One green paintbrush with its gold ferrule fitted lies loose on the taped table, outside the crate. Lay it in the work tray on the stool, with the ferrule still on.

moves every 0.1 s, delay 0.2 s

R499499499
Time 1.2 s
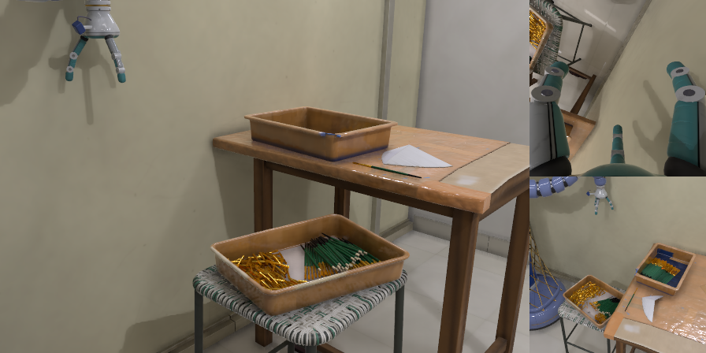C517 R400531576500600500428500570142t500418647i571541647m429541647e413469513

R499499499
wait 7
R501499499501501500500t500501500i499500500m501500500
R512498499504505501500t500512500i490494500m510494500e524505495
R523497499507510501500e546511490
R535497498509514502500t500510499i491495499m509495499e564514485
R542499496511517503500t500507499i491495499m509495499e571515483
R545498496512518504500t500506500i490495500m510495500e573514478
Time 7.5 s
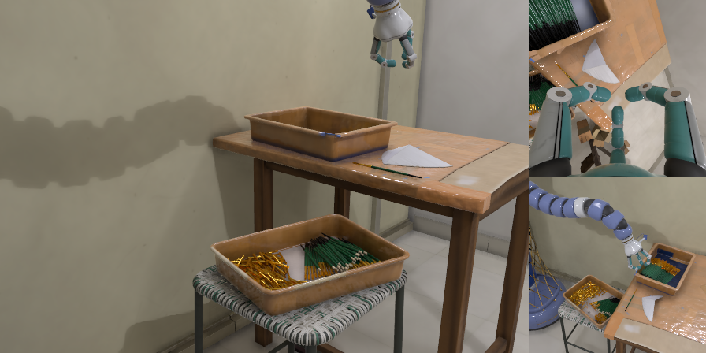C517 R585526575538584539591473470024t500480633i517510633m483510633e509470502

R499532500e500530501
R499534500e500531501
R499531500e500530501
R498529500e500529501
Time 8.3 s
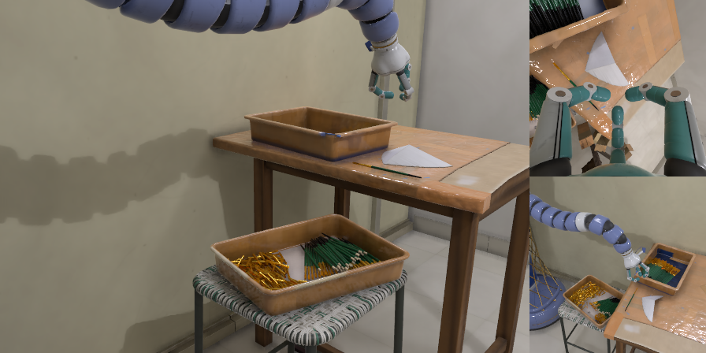C517 R585546575538584539591473470024t500480633i517510633m483510633e509489502

R499526500e500527501
R499527500e500528501
R499528500e500528501
R499529500e500529501
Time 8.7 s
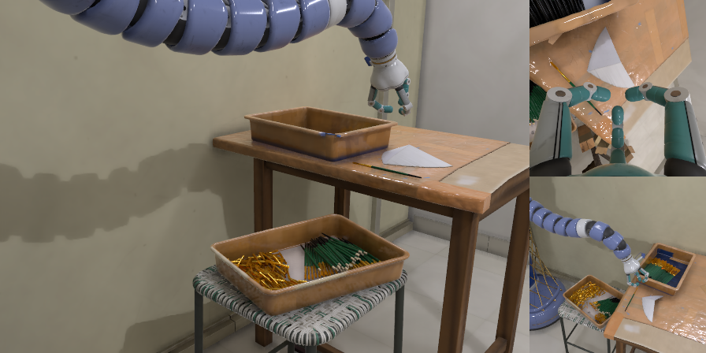C517 R585555575538584539591473470024t500480633i517510633m483510633e509498502

R499528500e500528501
R499528500e500529501
R499527500e500528501
R498528500e500529501
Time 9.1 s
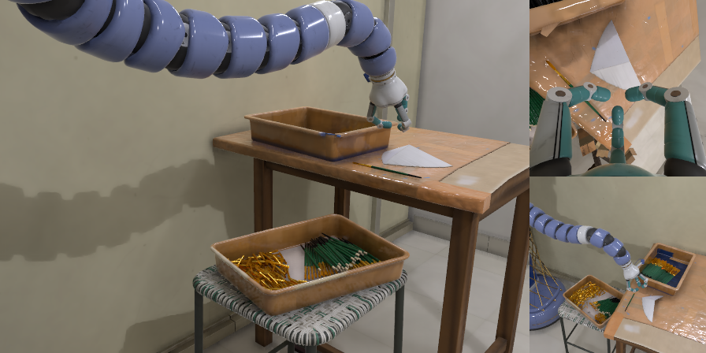C517 R585565575538584539591473470024t500480633i517510633m483510633e509508502

R498527500e500528501
R498526500e500527501
R499525500e500526501
R499522499e500525501
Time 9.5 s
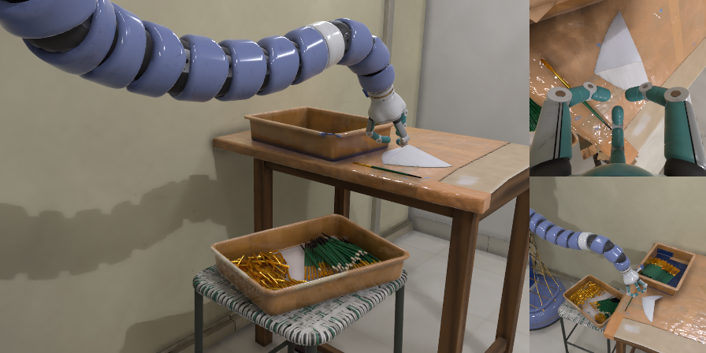C517 R585576575538584539591473470024t500480633i517510633m483510633e509520502

R499518499e500521501
R499511500e500514500
Re501507501
hold
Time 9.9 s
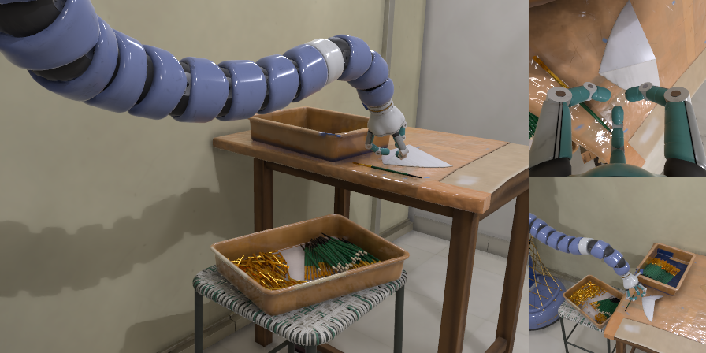C517 R585582575538584539591473470024t500480633i517510633m483510633e509526502

hold
hold
R499502499
R499504500
R500506500
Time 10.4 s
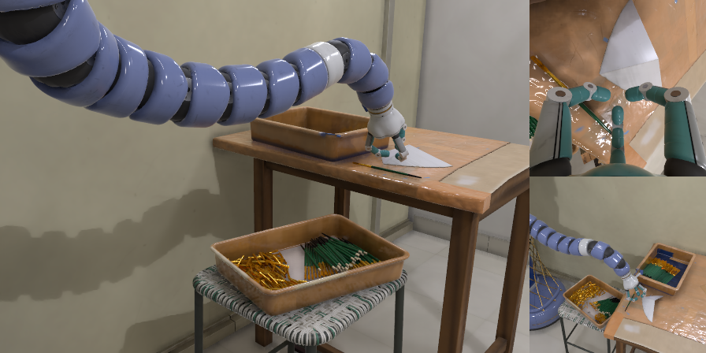C517 R585583575538584539591473470024t500480633i517510633m483510633e509528502

R500506500
R500506500
R500506500
R500506500
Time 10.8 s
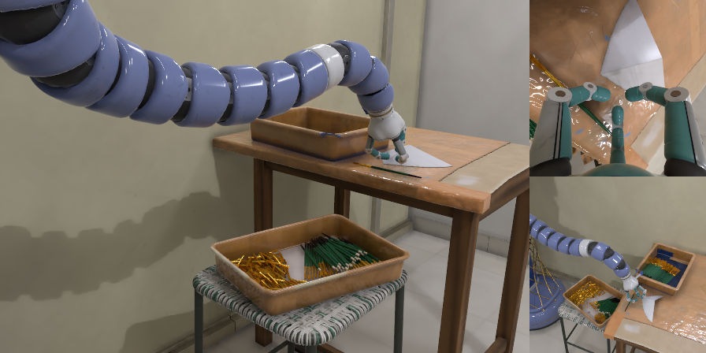C517 R585585575538584539591473470024t500480633i517510633m483510633e509529502

R500506501
R499505501
R499505501
R498506500
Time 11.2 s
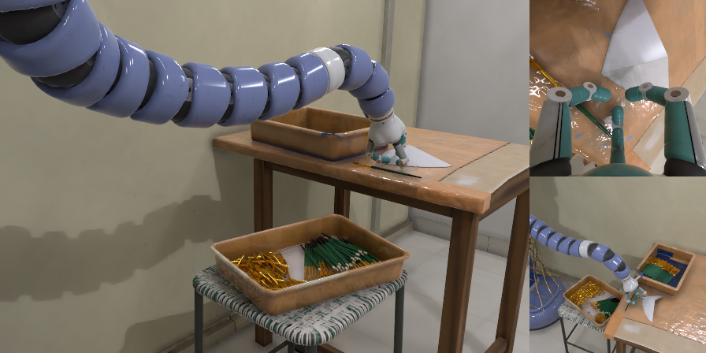C517 R586588575538584539591473470024t500480633i517510633m483510633e510530502

R498506500
R498507499
R499506500
R499499500
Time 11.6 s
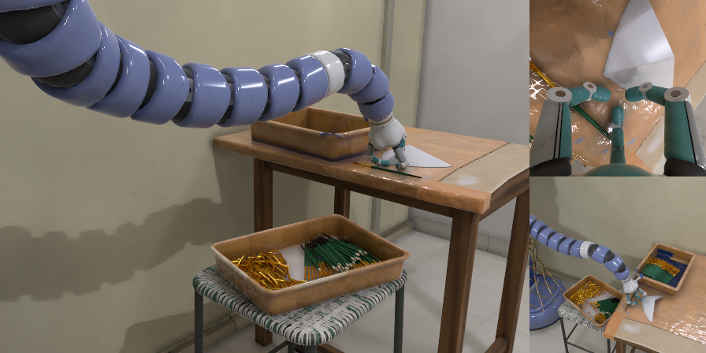C517 R586590575538584539591473470024t500480633i517510633m483510633e509531503

hold
hold
hold
Rt500499500
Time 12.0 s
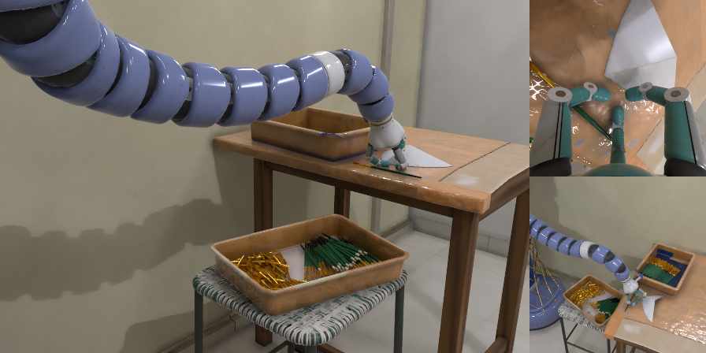C517 R586590575537584539592473470023t500481632i517510633m483510632e510530503

hold
R498499499
R496499496t500499501
R493500493
R491500490
R489501489
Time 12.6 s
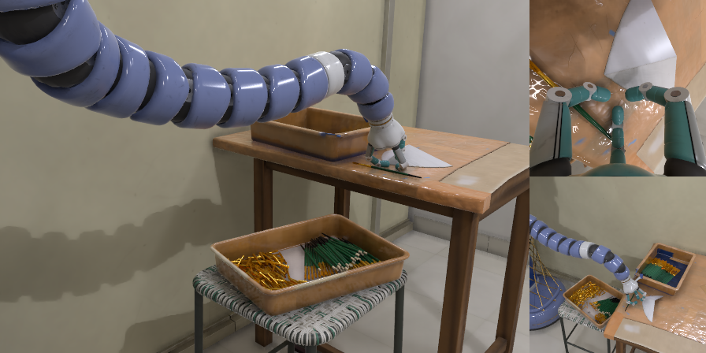C517 R585590575538584539592473470024t500480633i517510633m483510633e509532501

R488500488
R488500488
R488501489
R489500491
